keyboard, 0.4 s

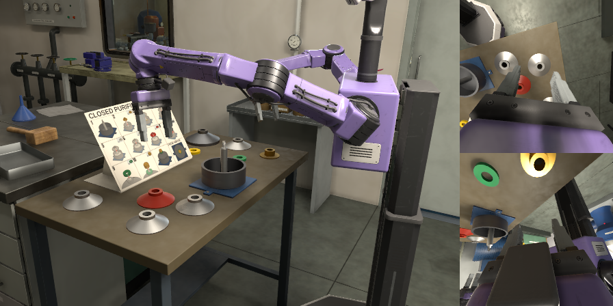R 165 443 1661, 18 84 -52, 95 0 32, 62. L -195 345 1093, 13 97 -19, -83 0 -56, 62. Base. Camera 1471, 1 34 94, 100 -2 0

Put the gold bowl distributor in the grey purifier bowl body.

R> d9 f41 w20 k1 e1
